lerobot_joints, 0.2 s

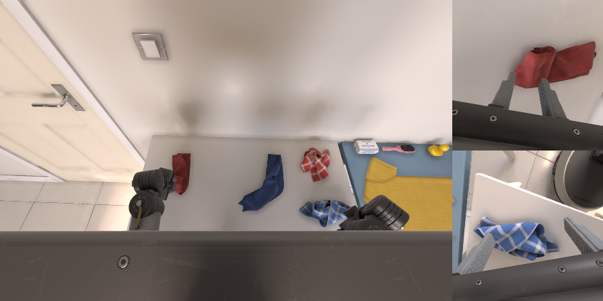R joints -15 -8 36 118 12 -101 -79, 235 -421 863, 0 0 -100, -51 86 0, 110. L joints -11 -7 3 104 2 -77 68, 402 225 826, 29 -7 -95, 92 -24 30, 37. Torso joints 929. Base. Head 0 60. Camera 116 0 1608, 50 0 -87, 0 -100 0
{"right_j1.pos": -14.8, "right_j2.pos": -8.4, "right_j3.pos": 36.3, "right_j4.pos": 117.6, "right_j5.pos": 11.7, "right_j6.pos": -100.9, "right_j7.pos": -79.3, "right_grip.pos": 100, "left_j1.pos": -10.5, "left_j2.pos": -6.9, "left_j3.pos": 2.8, "left_j4.pos": 104.1, "left_j5.pos": 2.4, "left_j6.pos": -76.6, "left_j7.pos": 67.8, "left_grip.pos": 34, "t1.pos": 928.8, "forward.pos": 0.0, "left.pos": 0.0, "turn_left.pos": 0.0, "pan.pos": 0.0, "tilt.pos": 59.9}

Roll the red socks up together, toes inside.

{"right_j1.pos": -14.9, "right_j2.pos": -8.2, "right_j3.pos": 36.0, "right_j4.pos": 117.6, "right_j5.pos": 11.7, "right_j6.pos": -100.8, "right_j7.pos": -78.9, "right_grip.pos": 100, "left_j1.pos": -12.1, "left_j2.pos": -9.4, "left_j3.pos": 6.4, "left_j4.pos": 105.2, "left_j5.pos": -0.5, "left_j6.pos": -73.6, "left_j7.pos": 66.1, "left_grip.pos": 34, "t1.pos": 928.8, "forward.pos": 0.0, "left.pos": 0.0, "turn_left.pos": 0.0, "pan.pos": 0.0, "tilt.pos": 59.9}
